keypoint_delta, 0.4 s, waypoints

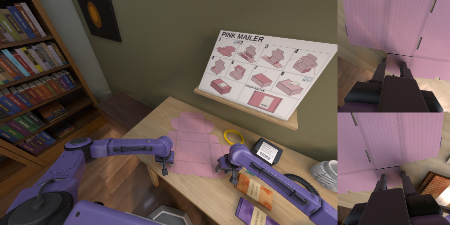R 297 692 224, -6 100 1, 99 6 -12, 41. L -15 692 262, 6 100 -1, 99 -6 -13, 41. Base. Camera 706, 0 71 70, 100 0 0

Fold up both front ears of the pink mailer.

R439500480502500509491501496 L451500522496500491507500504 B500500500
